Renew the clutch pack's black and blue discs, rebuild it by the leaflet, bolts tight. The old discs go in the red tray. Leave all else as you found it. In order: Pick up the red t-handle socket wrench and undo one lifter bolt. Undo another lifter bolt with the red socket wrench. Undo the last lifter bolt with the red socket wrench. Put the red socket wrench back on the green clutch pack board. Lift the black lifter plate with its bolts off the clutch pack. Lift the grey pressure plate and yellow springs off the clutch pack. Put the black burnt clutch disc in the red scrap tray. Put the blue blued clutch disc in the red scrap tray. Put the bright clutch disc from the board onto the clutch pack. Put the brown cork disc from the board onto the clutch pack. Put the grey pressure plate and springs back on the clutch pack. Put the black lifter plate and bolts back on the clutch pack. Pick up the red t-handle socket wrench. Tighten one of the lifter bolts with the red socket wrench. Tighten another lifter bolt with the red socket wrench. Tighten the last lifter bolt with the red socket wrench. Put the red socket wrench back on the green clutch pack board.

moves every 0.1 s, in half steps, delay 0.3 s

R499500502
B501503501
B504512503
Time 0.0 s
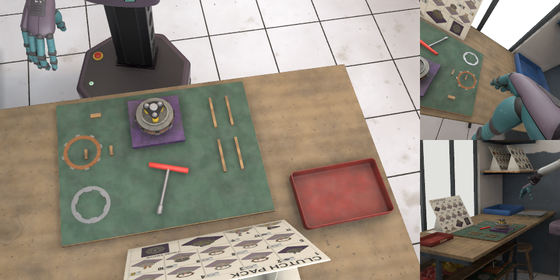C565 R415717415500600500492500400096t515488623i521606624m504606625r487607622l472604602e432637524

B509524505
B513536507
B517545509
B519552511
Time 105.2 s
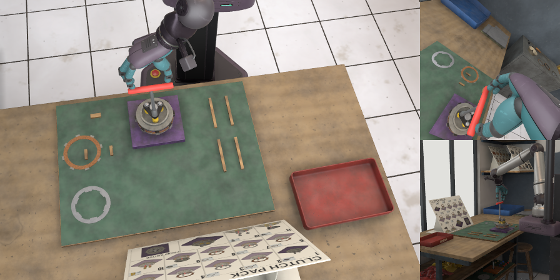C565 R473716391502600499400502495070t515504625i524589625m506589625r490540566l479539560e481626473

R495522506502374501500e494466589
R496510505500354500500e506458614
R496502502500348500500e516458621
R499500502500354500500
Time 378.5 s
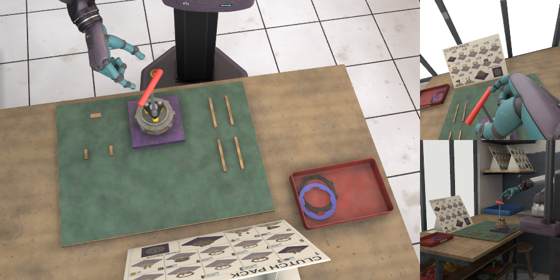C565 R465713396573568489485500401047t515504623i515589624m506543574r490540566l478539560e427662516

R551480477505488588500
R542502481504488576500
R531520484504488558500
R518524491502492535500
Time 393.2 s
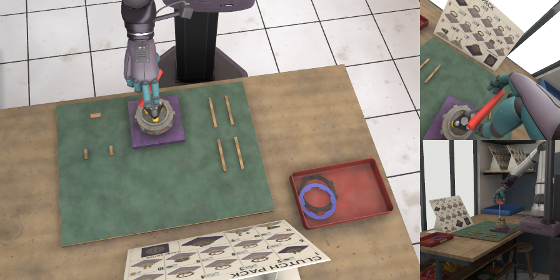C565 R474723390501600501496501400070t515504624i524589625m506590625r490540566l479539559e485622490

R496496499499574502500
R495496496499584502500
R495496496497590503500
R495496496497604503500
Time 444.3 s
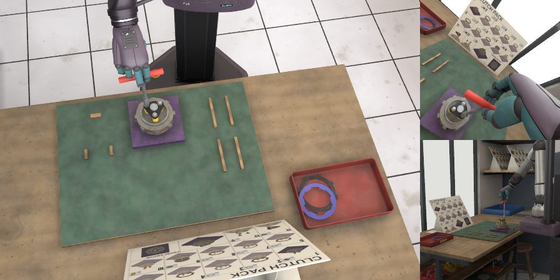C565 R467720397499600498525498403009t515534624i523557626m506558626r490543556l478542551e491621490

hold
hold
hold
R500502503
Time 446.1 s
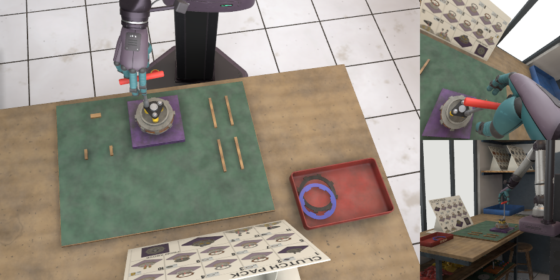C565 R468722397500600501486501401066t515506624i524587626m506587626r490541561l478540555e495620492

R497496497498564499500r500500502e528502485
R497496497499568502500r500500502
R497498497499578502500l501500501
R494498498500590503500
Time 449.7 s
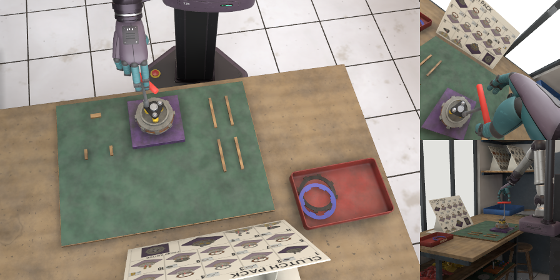C565 R468716397500600501515501401070t515504624i524589626m506589626r490541566l478539560e498620490

R492512506500348497500
R492522506500376497500
R496532505500462497500
R502534504501550498500
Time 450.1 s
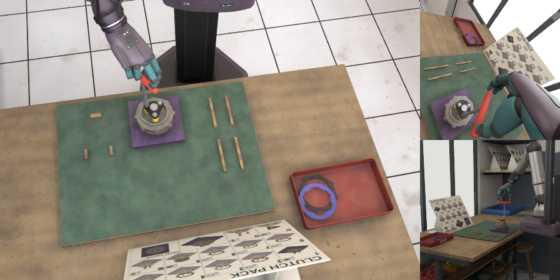C565 R468716397499600500578501437070t515504624i524589626m506589626r490541566l478539560e491624475

R505524504501614498500
R506512502500640500500
R504504498500650500500
R501500498500646500500
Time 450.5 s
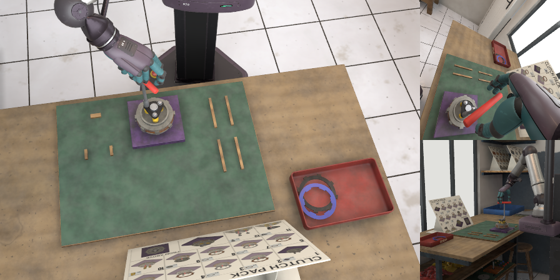C565 R467721397500600500595500469070t515504624i524589626m506589626r490541566l478539560e485628466

R500498500500626500500
R500496500499602502500
R500496500499586502500
R500498497499578502500e531496531
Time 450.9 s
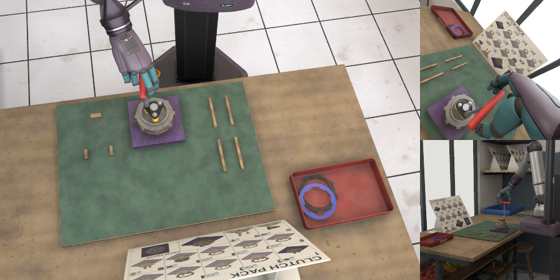C565 R468722397500600501544501410070t515504624i524589626m506589626r490541566l478539560e494622481

R500498497496570502500
R501496496496564502500
R500496497497560500500e533500501
R498498496499558502500
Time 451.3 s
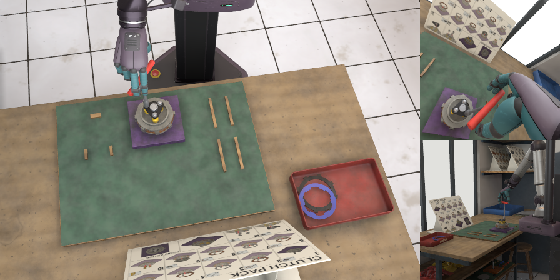C565 R468722397501600502492502400070t515504624i524589626m506589626r490541566l478539560e499620489

R498498496500560500500
R497498497500572500500
R496498499499586502500
R494496498499598502500
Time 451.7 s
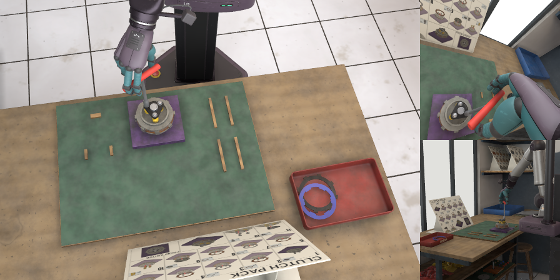C565 R468722397501600500458501409070t515504624i524589626m506589626r490541566l478539560e504620490

R494494498500616503500
R494496498500632503500
R496498499499644502500
R497500500499642502500
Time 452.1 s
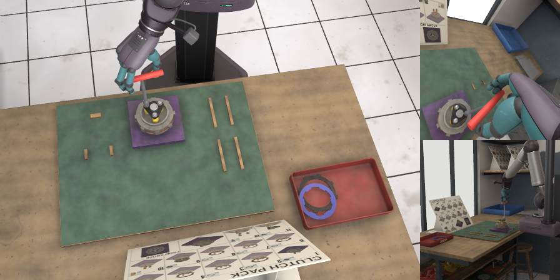C565 R468722396501600500419501442070t515504624i524589626m507589626r490541566l478539560e522625481

R499502502500604500500
R499504502501560498500
hold
hold
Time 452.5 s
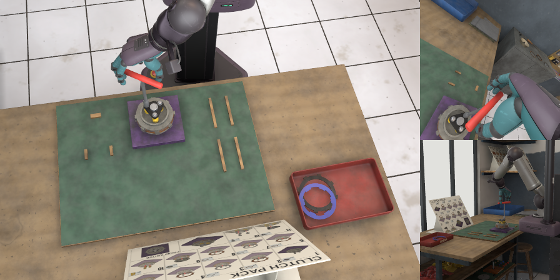C565 R467722396500600499400500507070t515504624i524589626m506589626r490541566l478539560e537635467

hold
hold
R499492502500452500500
R500484503500404500500
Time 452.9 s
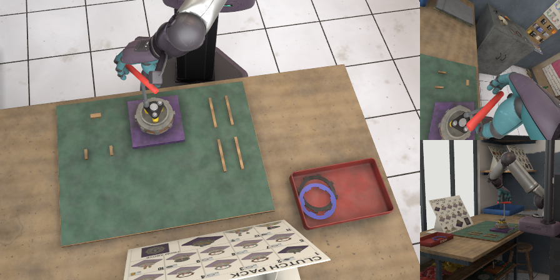C565 R467722396500600500405500532070t515504624i524589626m506589626r490541566l478539560e540641460

R503476505500366500500
R505476507500356500500
R506480502500364500500
R506484502500376500500
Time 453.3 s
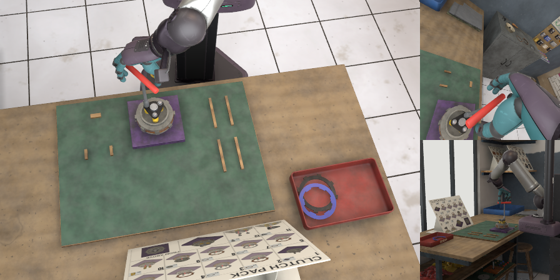C565 R467721396500600500400500503070t515504624i524589626m506589626r490541566l478539560e535632471

R505486504498390499500
R502488504497408500500
R500490506497422500500
R499494504497432500500
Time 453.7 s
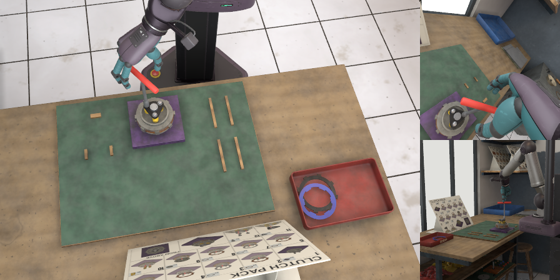C565 R468718396500600501420501440070t515504624i524589626m506589626r490541566l478539560e518623486

R499496504497436500500
R499498504497436500500e477500499
R499498504499432502500
R497498503499428502500e478502479
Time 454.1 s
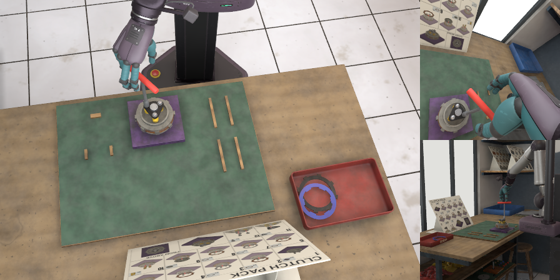C565 R468717397500600501457501410070t515504624i524589626m506589626r490541566l478539560e504620494

R499496502498426499500
R499496502498418499500
R499498504498396499500
R499498504498372499500
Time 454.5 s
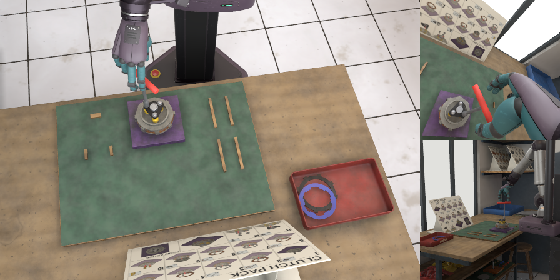C565 R468717397500600501493501400070t515504624i524589626m506589626r490541566l478539560e501620493

R496498505497356497500
R493502505498350499500
R492512506500348497500
R492522506501376498500
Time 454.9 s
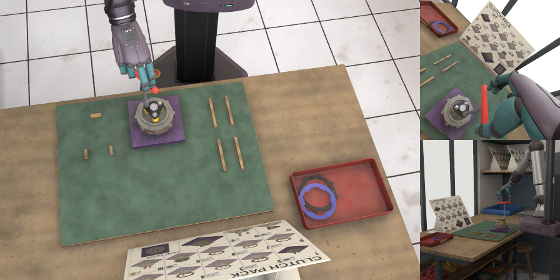C565 R468716398499600501545501411070t515504624i524589626m506589626r490541566l478539560e497622483

R496532505501462498500
R500534503501552498500
R505524504501614498500
R505512504500640500500
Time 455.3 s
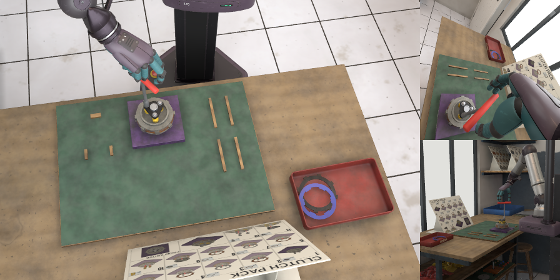C565 R468718398500600499598500478070t515504624i524589626m506589626r490541566l478539560e488629463

R503504500500650500500
R501500498500646500500
R500498500498626499500
R500498500497604500500
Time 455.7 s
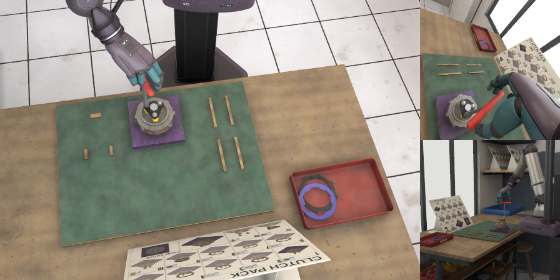C565 R468722398500600500577500436070t515504624i524589626m506589626r490541566l478539560e491625471

R500498500499588502500
R498498499499578502500
R500496497499570502500e529498519
R498496496497564503500
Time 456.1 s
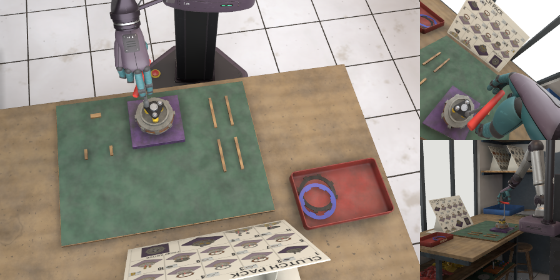C565 R468723397501600501514501401070t515504624i524589626m506589626r490541566l478539560e498621486

R501496496499562502500
R498498496499562502500
R498498496497564500500
R495498496499576502500e599520460
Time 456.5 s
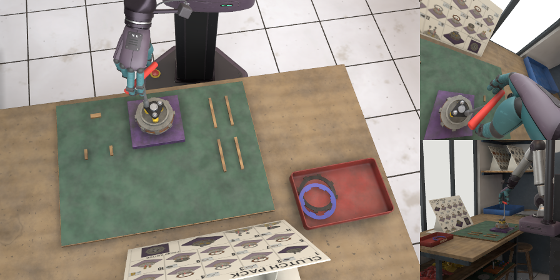C565 R468723397500600501469501405070t515504624i524589626m506589626r490541566l478539560e504620490

R497496497499588502500
R497494497499602502500
R497494497499620502500e653574411
R494496498499636502500
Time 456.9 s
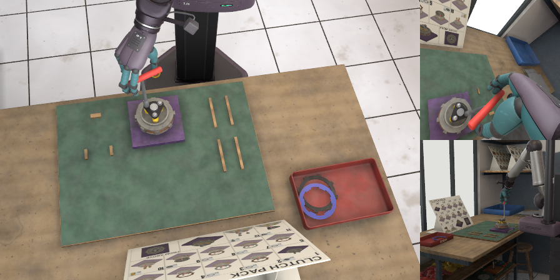C565 R468723396501600501436501424070t515504624i524589626m506589626r490541566l478539560e517623485

R493498499499646502500
R494502500500636500500
R497504503501594498500
R497504503501550498500
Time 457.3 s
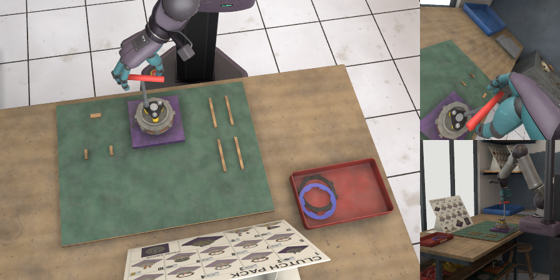C565 R467722396501600500404500471070t515504624i524589626m506589626r490541566l478539560e536632474

hold
hold
hold
hold
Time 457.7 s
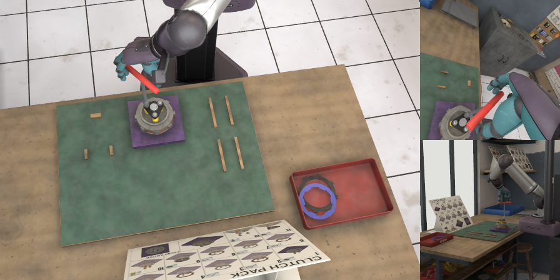C565 R467722396500600499405500531070t515504624i524589626m506589626r490541566l478539560e546645458

hold
hold
R496500502
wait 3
R499492502500452500500
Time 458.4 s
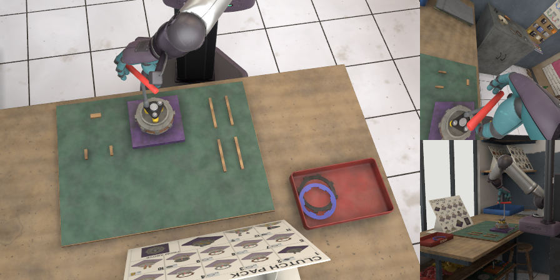C565 R467722396500600500405500532070t515504624i524589626m506589626r490541566l478539560e545645458

R502484501500406500500
R503476505500368500500
R505476507500356500500
R505478504500358500500
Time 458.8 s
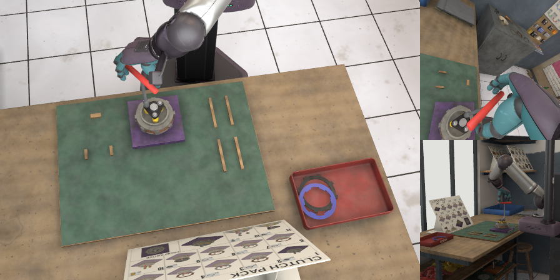C565 R467722395500600500404500527070t515504624i524589626m506589626r490541566l478539560e545644459

R505484504500366500500
R505486504497382500500
R502488504497402500500
R502490504496420502500
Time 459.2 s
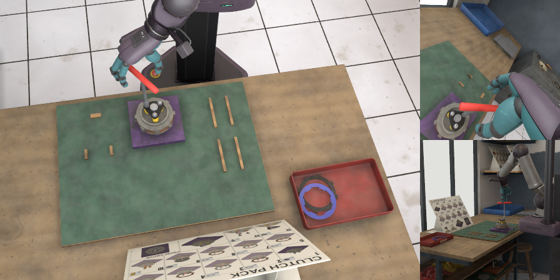C565 R467718396501600501411501454070t515504624i524589626m506589626r490541566l478539560e529627480

R499492504497430500500
R499496504497434500500
R499496504497430500500e477500494
R499498504497428500500
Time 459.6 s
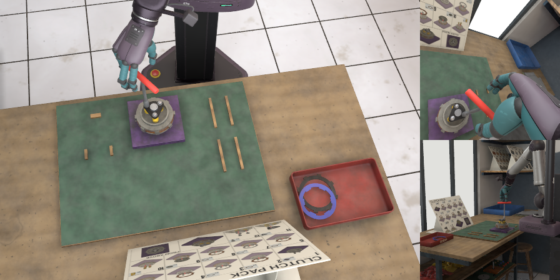C565 R468717397501600501453501412070t515504624i524589626m506589626r490541566l479539560e506620493

R499496502497424500500
R499496502497420500500e483506457
R499498502498402499500
R496498505498380499500
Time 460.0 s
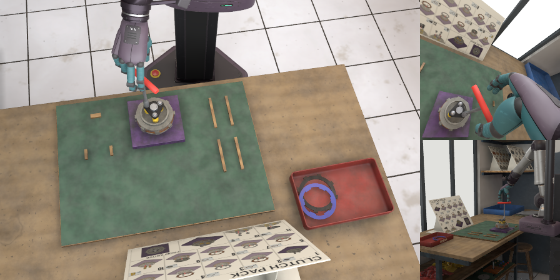C565 R468717397500600501489501401070t515504624i524589626m506589626r490541566l478539560e502620492

R496500505498360499500
R495500506498352499500
R495508506500348497500
R492518506501358498500
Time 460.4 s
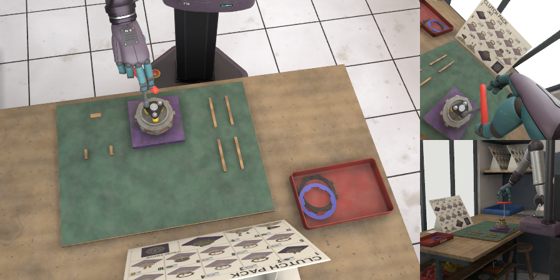C565 R468716397499600501540501408070t515504624i524589626m506589626r490541566l479539560e499622483

R496530505501432498500
R499536504501526498500
R505528504501600498500e531474550
R505514504500636500500e552462581
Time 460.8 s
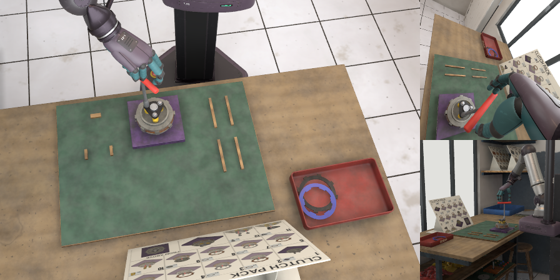C565 R467718398499600499597500475070t515504624i524589626m506589626r490541566l479539560e490629462

R504506501500648500500e560460600
R503502500500650500500
R500500500498632499500
R498498499498610499500
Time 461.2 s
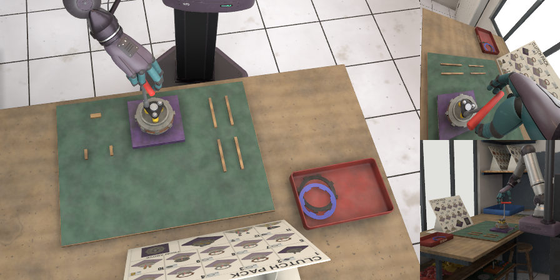C565 R468722398500600500581500441070t515504624i524589626m507590626r490541566l479539560e493626468

R498498499499592502500
R500498497499582502500
R500496497499574502500
R500496497499568502500
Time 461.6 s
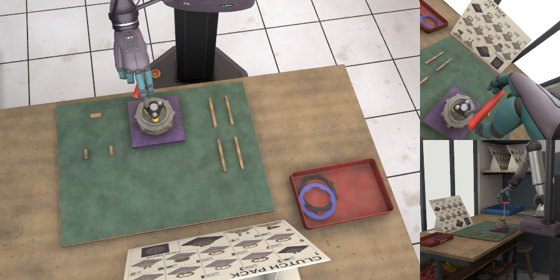C565 R468723397501600501518501402070t515504624i524589626m507590626r490541566l479539560e501621483

R500498497499566502500
R498498496499566502500e564508486
R498498496499570502500
R495496496499584502500
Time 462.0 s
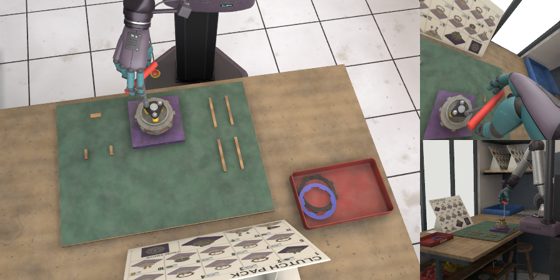C565 R468723397501600501474501403070t515504624i524589626m507590626r490541566l479539560e504620489

R497496497499598502500
R497494497499616502500
R495494496499632502500
R494496498499644502500
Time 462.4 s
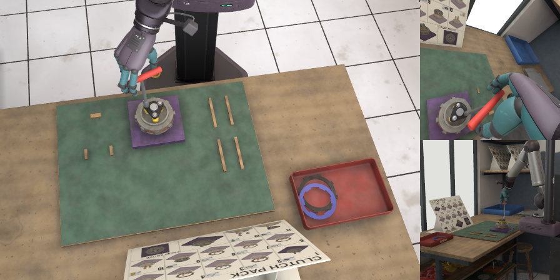C565 R468723397501600501439501421070t515504624i524589626m507589626r490541566l479539560e517623485

R496500499499648502500
R497502500500622500500
R496504502500576500500
R497504503
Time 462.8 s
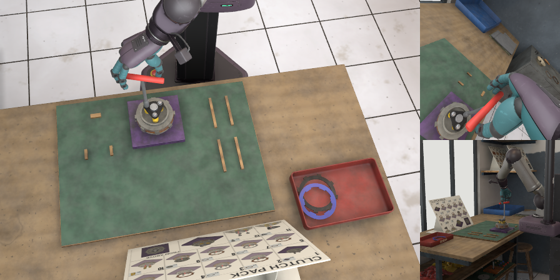C565 R467722396501600500402500478070t515504624i524589626m507589626r490541566l478539560e546639469

R499502504501512498500
hold
R499502502
hold
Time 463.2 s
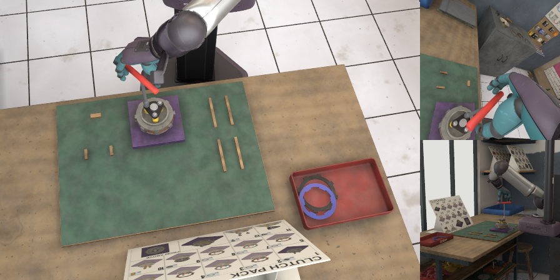C565 R467722396499600499405499531070t515504624i524589626m506589626r490541566l479539560e552654455

R497498503501488498500
R499490502501448498500
R500482503500402500500
R502478504498372499500
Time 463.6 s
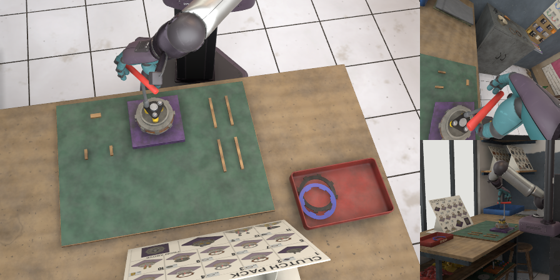C565 R467722396500600500405500532070t515504624i524589626m506589626r490541566l478539560e552654455

R503478505500360500500
R505480504499362502500
R505482504499366502500
R503486505497382500500
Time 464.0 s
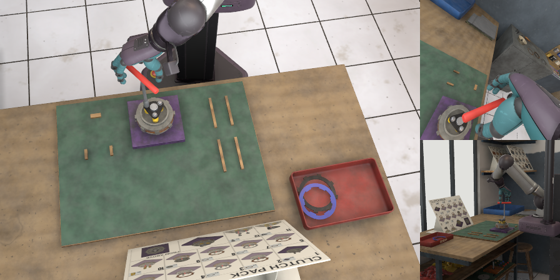C565 R467720396501600500400501491070t515504624i524589626m506589626r490541566l479539560e548643466

R502490504497402500500
R499492504497420500500
R500494503497428500500
R499494504497432500500
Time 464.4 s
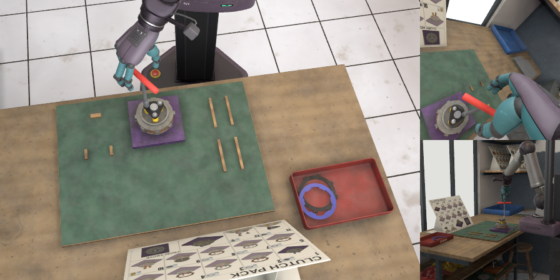C565 R468718397501600501439502421070t515504624i524589626m506589626r490541566l479539560e513621490

R499496504497430500500
R499496504497426500500
R500496503497424500500
R499496502497418500500
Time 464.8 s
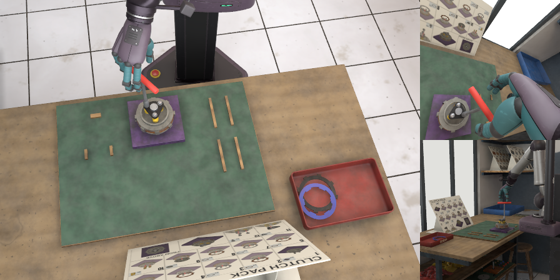C565 R468717397500600501471501404070t515504624i524589626m506589626r490541566l479539560e505620493

R497498503498398499500
R496498505498374499500
R496500505498358499500e473538368
R496502505498350499500
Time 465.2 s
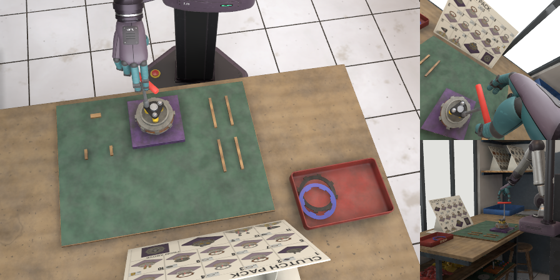C565 R468717397500600501513501401070t515504624i524589626m506589626r490541566l478539560e503621488

R495512506501348498500
R495522506501368498500
R496532505503452497500
R499534504501542498500e508496506
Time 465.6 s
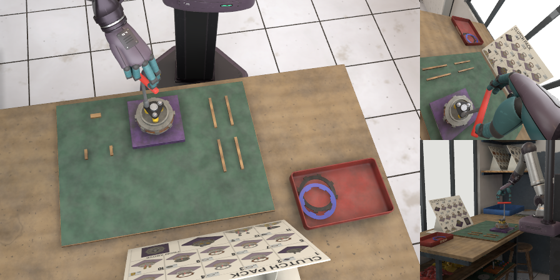C565 R468717397499600499583501444070t515504624i524589626m506589626r490541566l479539560e497627464

R502524504501610498500e534468560
R505512504500640500500e545456593
R503504500500650500500e545454614
R503500500500648500500
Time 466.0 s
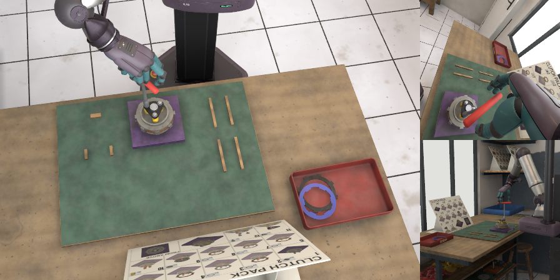C565 R467721397500600500596500470070t515504624i524589626m506590626r490541566l479539560e495630459

R501498498498630499500
R500498500497612500500
R498498499499596502500
R498498499499588502500
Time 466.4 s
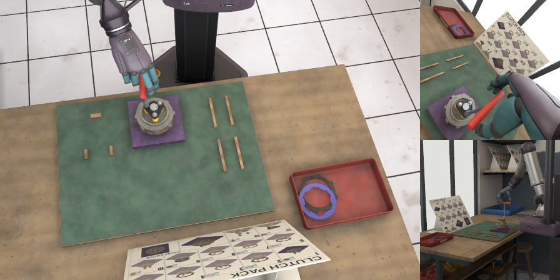C565 R468723397500600501546501411070t515504624i524589626m507590626r490541566l478539560e502624474

R500498497499582502500e546502520
R500498494497576503500
R500498494497574503500
R498496496499580502500
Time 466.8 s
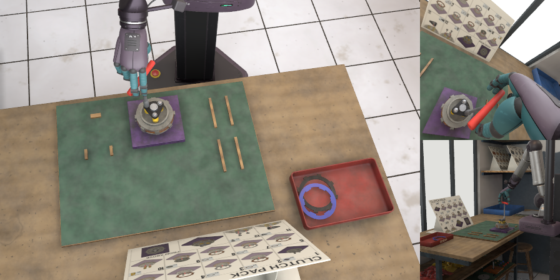C565 R468723397501600501483502402070t515504624i524589626m507590626r490541566l479539560e507621487

R498494496499594502500e672566438
R498492496499606502500e679592426
R495494496497618503500e674620411
R493496499499626502500
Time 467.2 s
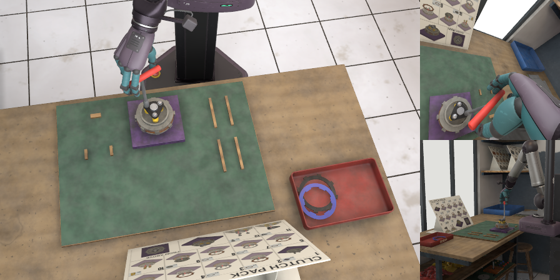C565 R468723397501600501442501418070t515504624i524589626m507590626r490541566l479539560e527626481

R493498499499634502500
R492500501500642500500
R493502502502618501500
R495504503503576500500
